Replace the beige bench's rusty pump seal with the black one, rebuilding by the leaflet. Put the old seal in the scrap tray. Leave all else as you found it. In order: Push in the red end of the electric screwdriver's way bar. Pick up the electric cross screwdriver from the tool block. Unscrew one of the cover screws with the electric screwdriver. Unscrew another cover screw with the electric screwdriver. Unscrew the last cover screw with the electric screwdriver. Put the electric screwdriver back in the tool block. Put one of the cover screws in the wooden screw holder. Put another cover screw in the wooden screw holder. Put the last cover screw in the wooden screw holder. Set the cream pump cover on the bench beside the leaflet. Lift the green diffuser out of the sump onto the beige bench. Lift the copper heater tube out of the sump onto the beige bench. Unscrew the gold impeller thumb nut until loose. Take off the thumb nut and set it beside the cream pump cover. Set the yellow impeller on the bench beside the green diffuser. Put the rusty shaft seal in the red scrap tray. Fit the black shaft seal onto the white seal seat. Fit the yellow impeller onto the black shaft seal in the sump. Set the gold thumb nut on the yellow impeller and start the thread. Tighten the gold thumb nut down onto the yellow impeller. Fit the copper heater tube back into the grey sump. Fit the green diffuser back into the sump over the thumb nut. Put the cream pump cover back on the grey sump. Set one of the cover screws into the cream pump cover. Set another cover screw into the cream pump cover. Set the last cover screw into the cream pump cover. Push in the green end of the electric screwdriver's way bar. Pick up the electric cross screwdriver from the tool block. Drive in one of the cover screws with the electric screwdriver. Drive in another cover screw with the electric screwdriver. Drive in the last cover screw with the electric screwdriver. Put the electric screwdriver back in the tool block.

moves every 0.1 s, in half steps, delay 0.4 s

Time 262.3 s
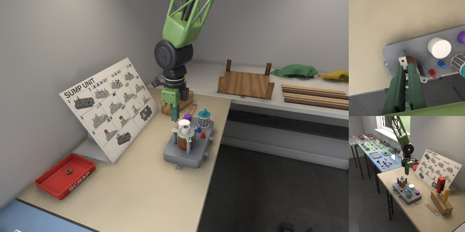C532 R500603403500600500533499594008e545440366

hold
hold
hold
R500510500496500502500
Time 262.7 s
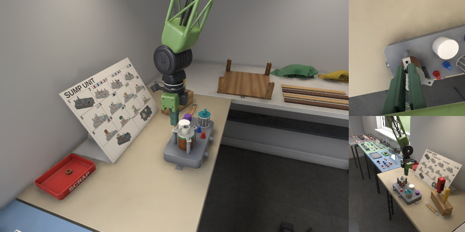C532 R499606401500600500533500594008e543441367

R500520500494500505500
R499520502495500504500
R500514500
R500510497
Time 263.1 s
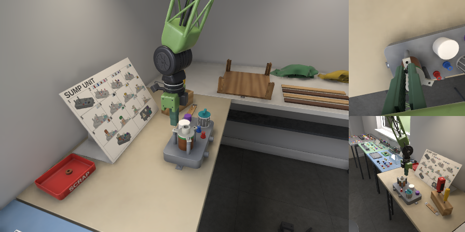C532 R499606401500600500533500594008e543442367

R498508499
R500508500
R500510500
R500508500
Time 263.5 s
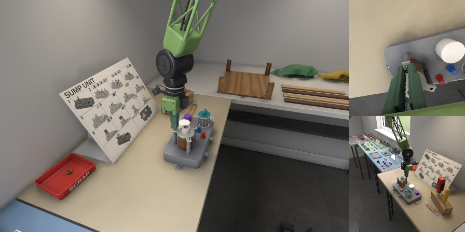C532 R499610402498600496533504594008e542444370

hold
hold
R500500500500500500511
hold
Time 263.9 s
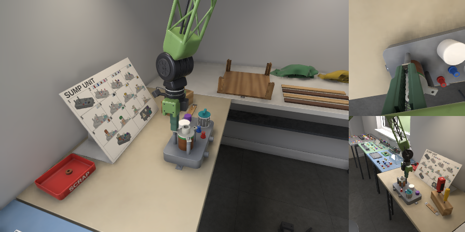C532 R499612401498600496533504594008e541446370

hold
hold
hold
hold
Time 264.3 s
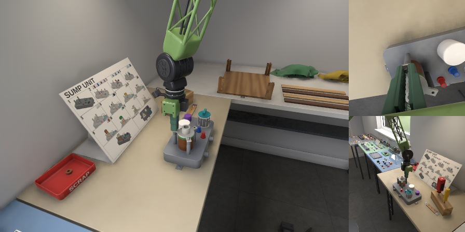C532 R499612401498600497533504594011e541446370

R502478501
R503460510
R512470540500504500500
R520496572502508501500
R523514591502508501500
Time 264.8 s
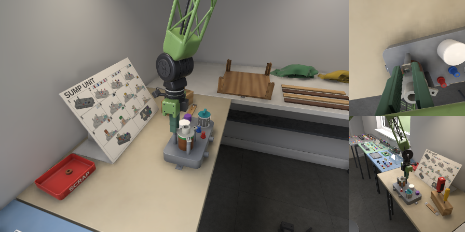C532 R499612401498600496533504594019e541446370

R527520592502508501500
R526526594502508501500
R526526594504508501500
R526526594504508501500
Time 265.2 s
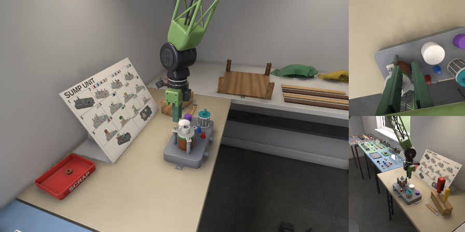C532 R502607413498600497536503593019e546443373

R526524594503508502500
R528524595503508502500
R526524594503510500500
R526526594503510500500
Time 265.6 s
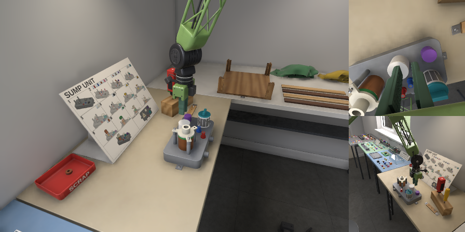C532 R508613433497600499542502591019e551451387

R526526594503508502500
R527524592503508502500
R524526592503508502500
R526528591503508502500
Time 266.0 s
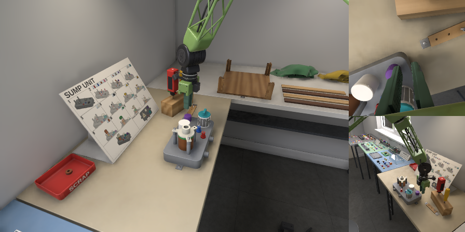C532 R514618455496600500548501588019e556459400

R527528586503508502500
R516534558
R505536526503502500500
R499522507
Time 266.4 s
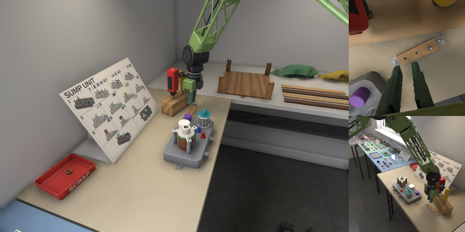C532 R520624475495600502554501584019e561469411

hold
R501500498
hold
hold
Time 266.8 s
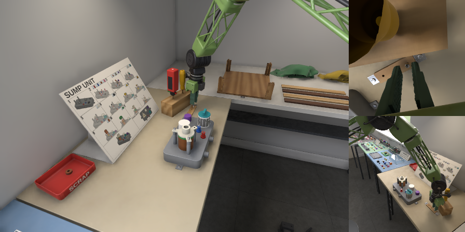C532 R523631486494600504556500583019e564479420

R500500500
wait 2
R500510500
R500520500
R500522500
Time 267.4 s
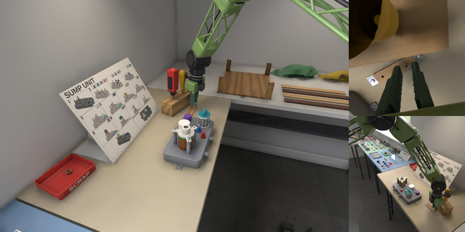C532 R523631486494600504556500583019e564479420

R500516500
R500508500
hold
R500500500500500500481
hold
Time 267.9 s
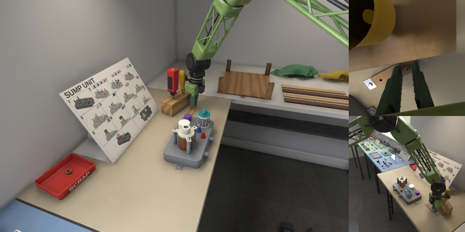C532 R523635486494600504556500583019e563482421

hold
hold
hold
hold
